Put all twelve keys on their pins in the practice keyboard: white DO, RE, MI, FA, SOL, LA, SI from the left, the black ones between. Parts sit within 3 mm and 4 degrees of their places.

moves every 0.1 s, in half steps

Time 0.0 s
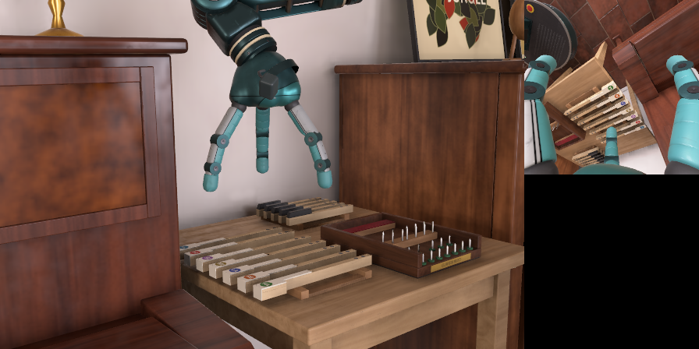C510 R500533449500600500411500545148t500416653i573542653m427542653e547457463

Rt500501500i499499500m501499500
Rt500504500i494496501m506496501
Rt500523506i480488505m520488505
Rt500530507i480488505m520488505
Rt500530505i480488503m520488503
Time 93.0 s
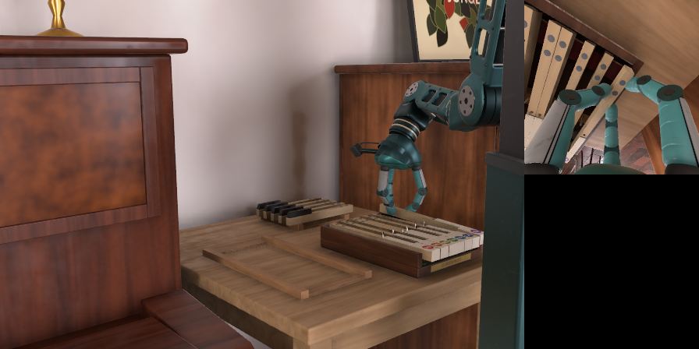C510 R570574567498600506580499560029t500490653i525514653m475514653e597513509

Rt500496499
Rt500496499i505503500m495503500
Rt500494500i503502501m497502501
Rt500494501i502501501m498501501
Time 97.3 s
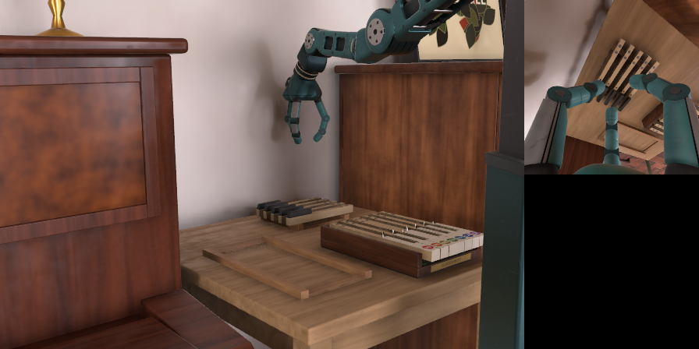C510 R525542630500600500560500420044t500480653i531518653m469518653e566481558

R500542500e500544500
R500542500e500546500
R500542500e500544500
R500544500e500544500
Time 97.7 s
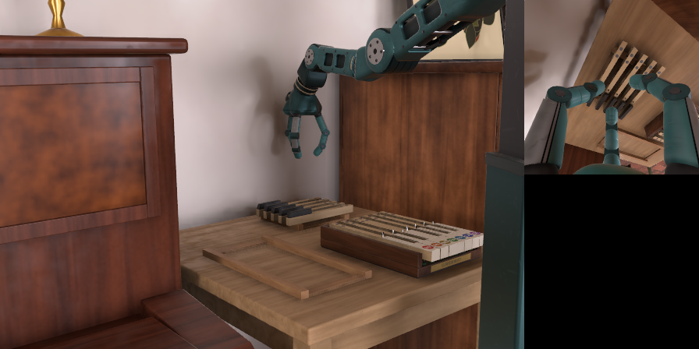C510 R525551631500600500560500420044t500480653i531518653m469518653e566490558

R500544500e500544500
R500542500e500544500
R500542500e500544500
R500544500e500544500
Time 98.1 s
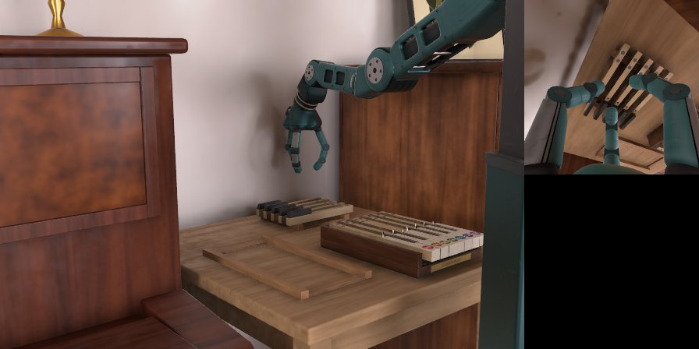C510 R525561631500600500560500420044t500480653i531518653m469518653e566500558

R500544500e500544500
R500544500e500544500
R500542500e500544500
R500542500e500544500
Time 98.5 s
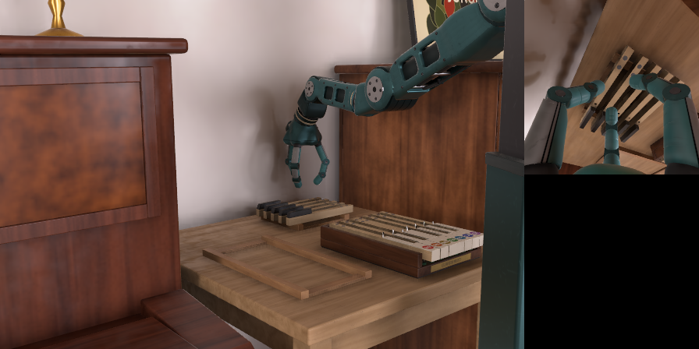C510 R525570631500600500560500420044t500480653i531518653m469518653e566509558

R500536500e500546500
R500528500e501542498
R500516500e501524498
hold
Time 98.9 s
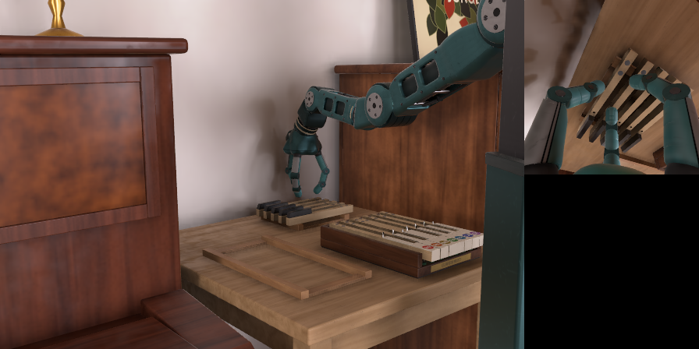C510 R525575631500600500560500420044t500480653i531518653m469518653e566517558

R500500500
hold
hold
R500518503
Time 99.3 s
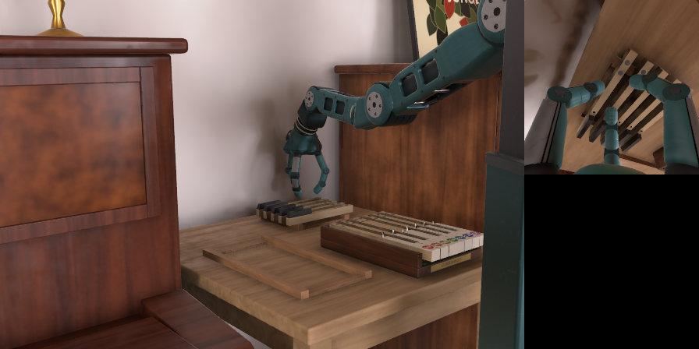C510 R525575631500600500560500420044t500480653i531518653m469518653e566517558

R499532504
R499532502
R499524502502500501500
R499518502
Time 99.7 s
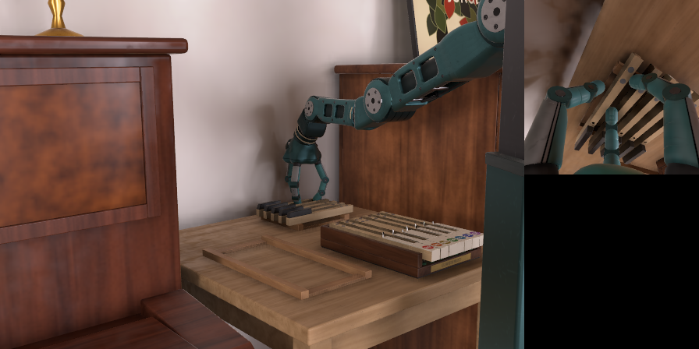C510 R524582631500600500560500420044t500480653i531518653m469518653e565515559

R500514500
hold
hold
hold
Rt500505501i495497500m505497500
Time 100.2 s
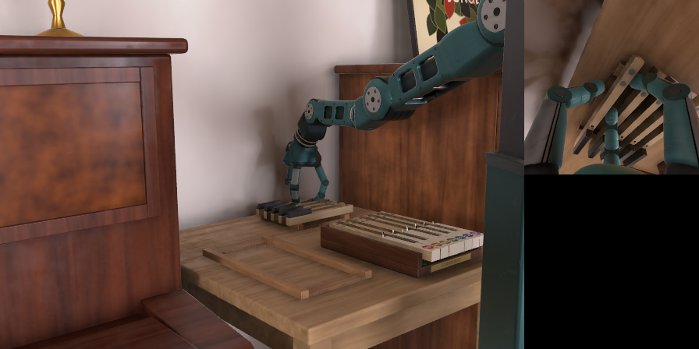C510 R524583631500600500560500420044t500480653i531518653m469518653e565514559

hold
Rt500506500i494497500m505497500
Rt500509498m504498500
Rt500509497
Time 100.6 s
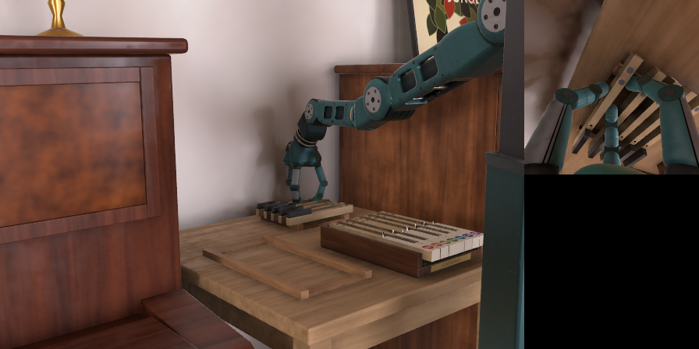C510 R524583631500600500560500420031t500488653i525514653m475515653e565514559

Rt500510497
Rt500511496i497498499m503498499
Rt500511495i496497498m505497498
Rt500513493i494497498m506496498
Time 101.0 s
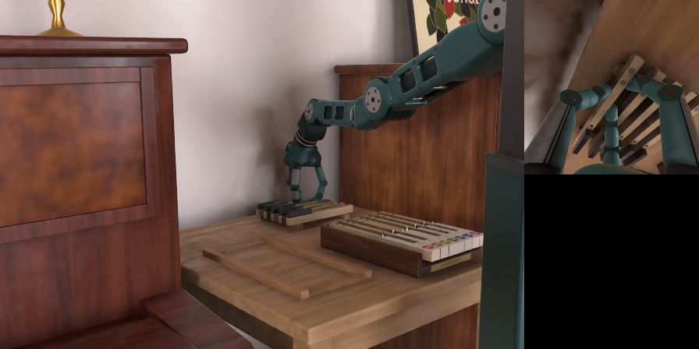C510 R524583631500600500560500420029t500491653i525515653m475515653e565514559

Rt500514491m507496497
Ri493496497m508495497
Rt500514492i492495497
hold
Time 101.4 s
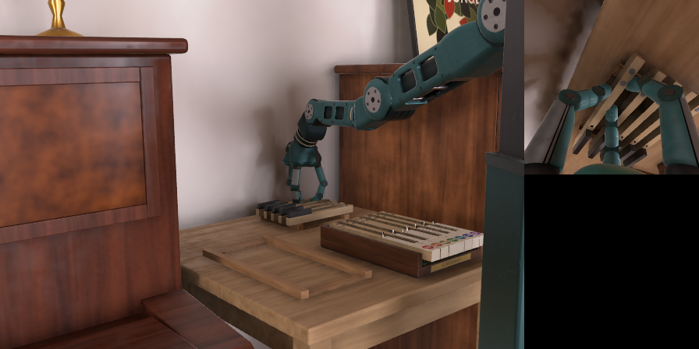C510 R524583631500600500560500420028t500491652i525514653m475514653e565514559

R500492500e498484503
R500478500e498470503
R500460500e499458502
R501450498e500458500
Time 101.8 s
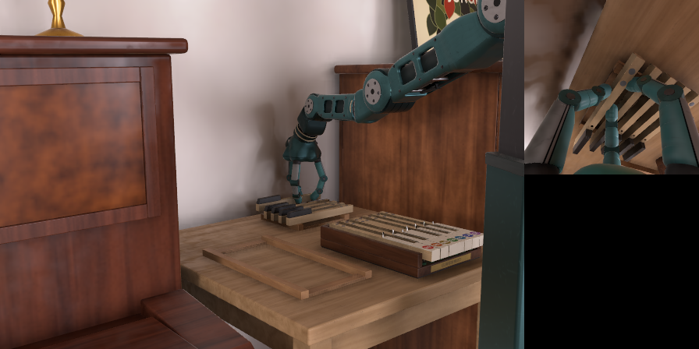C510 R524578631500600500560500420028t500491652i525514653m475514653e565509559

R500442500e501458498
R500446500e501460498
R500452500e500458500
R501458498e500456500
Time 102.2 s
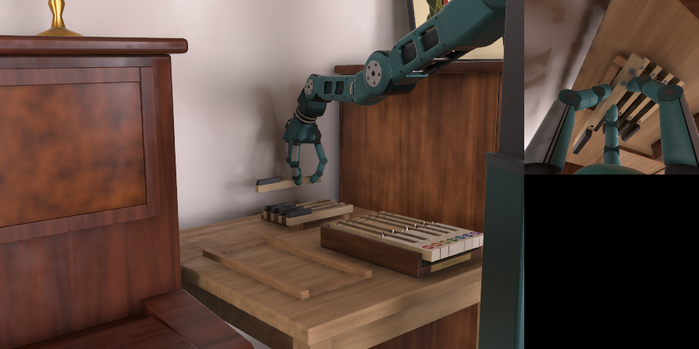C510 R524567631500600500560500420028t500491652i525514653m475514653e565500559

R500456500e500454500
R500456500e500456500
R500462500e499454502
R501476498e498456503
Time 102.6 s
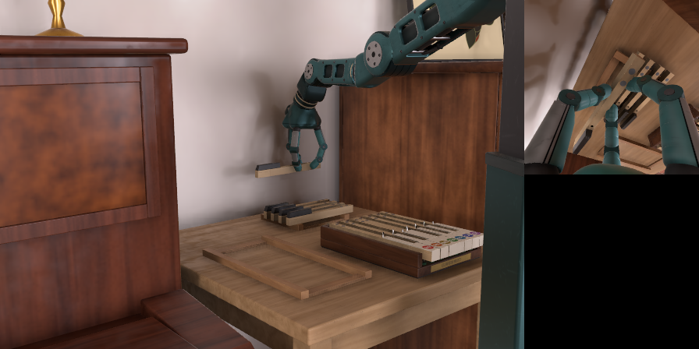C510 R524557631500600500560500420028t500491652i525514653m475514653e565488559

Re498476503
R500498500
hold
hold
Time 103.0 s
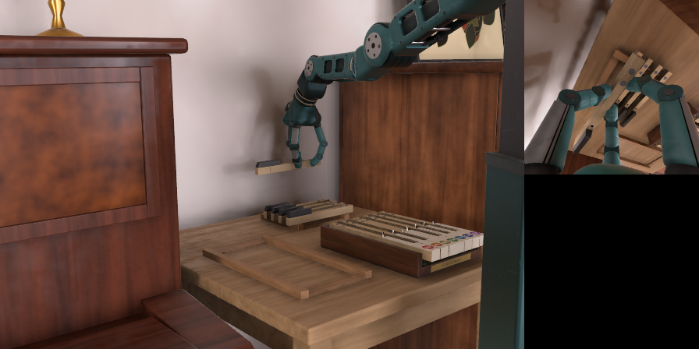C510 R524557631500600500560500420028t500491652i525514653m475514653e565488559

hold
R503502487494496498500
R507504469489488494500
R514508444485478493500
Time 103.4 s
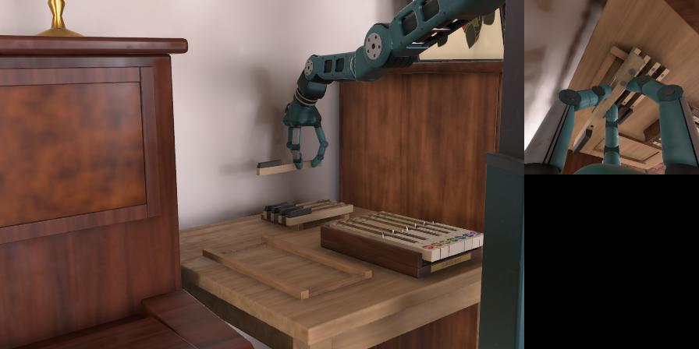C510 R525557628502600497563496423028t500491652i525514653m475514653e565489559

R520510421479468494500
R525510405478460493500
R526508400481456495500
R527510396484452498500
